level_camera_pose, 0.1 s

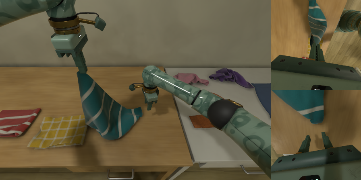R 69 519 403, 0 100 -1, -23 1 97, 39. L -176 230 331, 0 100 0, 1 0 -100, 1. Base. Head 0 45. Camera 1408, 0 71 71, 100 0 0
R517630351500600499477501597039 L456558333500600500501500400001 B500500500 E500500

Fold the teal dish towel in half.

R511631353500600500483500599039 L456558333500600500501500400002
